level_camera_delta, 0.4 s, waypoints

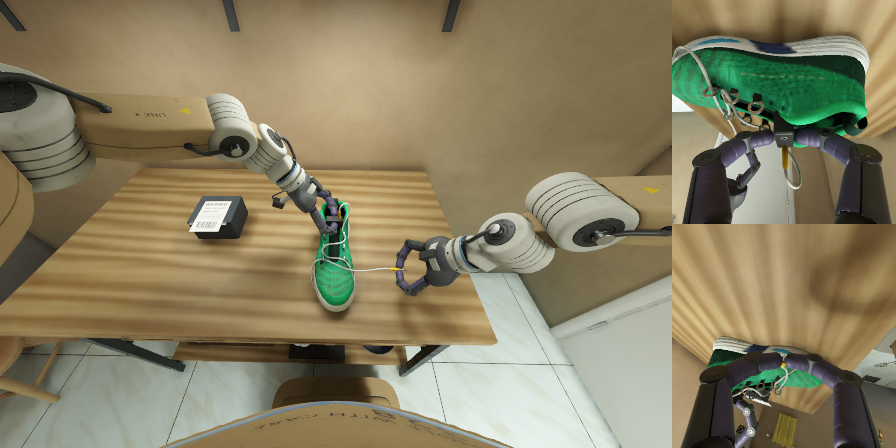R 136 445 258, -47 83 30, -13 27 -95, 1, tips 0 -10 130, 0 8 131. L 1 405 368, 57 82 -1, 2 0 100, 21, tips 0 20 129, 0 -18 131. Base. Head 0 48. Camera 521, 0 75 67, 100 0 0

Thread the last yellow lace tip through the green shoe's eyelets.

R500500500500500500499t500506497i500491495 L499499499500500500506t500502501i500496500 B500500500 E500499
